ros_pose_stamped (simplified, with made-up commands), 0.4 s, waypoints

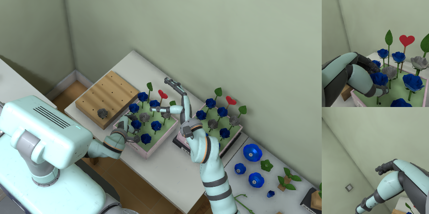R 371 -67 591, -24 96 -10, 96 26 12, 81, tips 13 -10 103, 18 89 104, 3 90 105. L 428 49 155, 64 -27 -72, -50 -86 -13, 33, tips 13 -12 105, 18 -59 106, 3 -58 105. Base. Camera -125 -348 1537, 43 23 -87, 63 -77 10
right_pose: {position: {x: 0.3706, y: -0.0669, z: 0.5907}, orientation: {x: -0.421, y: -0.612, z: -0.441, w: 0.503}}
right_gripper: {position: 0.0806}
right_thumb: {thumb_x: 0.0126, thumb_y: -0.0103, thumb_z: 0.1033}
right_index: {index_x: 0.0178, index_y: 0.0890, index_z: 0.1043}
right_middle: {middle_x: 0.0034, middle_y: 0.0896, middle_z: 0.1053}
left_pose: {position: {x: 0.4282, y: 0.0487, z: 0.1552}, orientation: {x: 0.888, y: -0.265, z: 0.372, w: 0.039}}
left_gripper: {position: 0.0335}
left_thumb: {thumb_x: 0.0126, thumb_y: -0.0122, thumb_z: 0.1046}
left_index: {index_x: 0.0180, index_y: -0.0588, index_z: 0.1056}
left_middle: {middle_x: 0.0033, middle_y: -0.0577, middle_z: 0.1053}
base: {forward: 0.0000, left: 0.0000, turn_left: 0.000}

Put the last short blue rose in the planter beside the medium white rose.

right_pose: {position: {x: 0.3705, y: -0.0678, z: 0.5907}, orientation: {x: -0.421, y: -0.613, z: -0.441, w: 0.503}}
left_pose: {position: {x: 0.4287, y: 0.0490, z: 0.1531}, orientation: {x: 0.869, y: -0.263, z: 0.417, w: 0.035}}
left_gripper: {position: 0.0302}
left_thumb: {thumb_x: 0.0125, thumb_y: -0.0141, thumb_z: 0.1045}
left_index: {index_x: 0.0179, index_y: -0.0576, index_z: 0.1054}
left_middle: {middle_x: 0.0033, middle_y: -0.0562, middle_z: 0.1046}
base: {forward: 0.0001, left: 0.0002, turn_left: 0.000}
